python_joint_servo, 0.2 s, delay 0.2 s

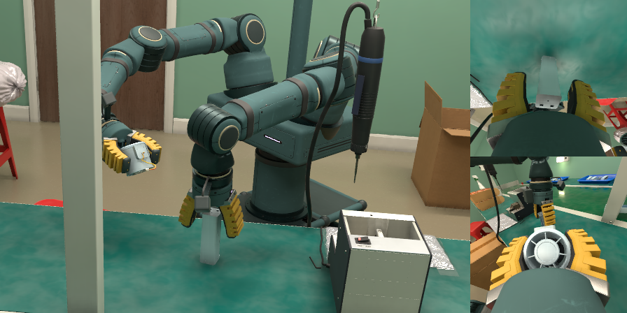R joints 0 87 45 44 18 51 80, 695 221 142, -3 98 -19, 100 3 -1, 51. L joints 37 68 54 44 117 -90 29, 666 408 75, -12 -10 -99, 50 -87 3, 61. Torso joints 9. Camera 1327 1143 615, -64 -67 -38, -74 67 7
right.servo_j([0.002, 1.523, 0.784, 0.765, 0.320, 0.888, 1.394])
right.gripper.move(0.051)
left.servo_j([0.646, 1.191, 0.934, 0.773, 2.038, -1.564, 0.510])
left.gripper.move(0.061)
torso.move(0.009)

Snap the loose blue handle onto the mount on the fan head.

right.gripper.move(0.041)
left.servo_j([0.627, 1.122, 0.964, 0.784, 2.093, -1.645, 0.572])
left.gripper.move(0.060)
